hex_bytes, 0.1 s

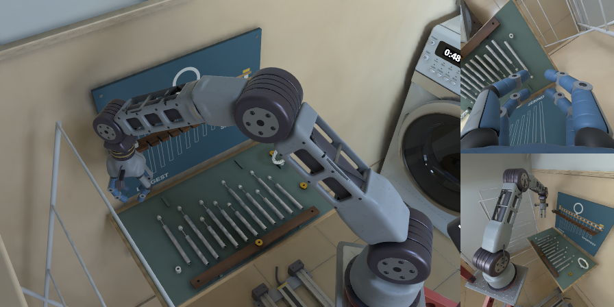R -265 907 754, -1 100 1, -100 -1 -3, 24, tips 18 -20 146, 18 20 147, -18 20 147, -18 -20 146. Base. Camera 1165, -1 71 70, 100 1 0

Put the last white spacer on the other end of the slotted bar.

88D7BA8F57FC8005FBCF4800800800800800800800800800800800800800800800
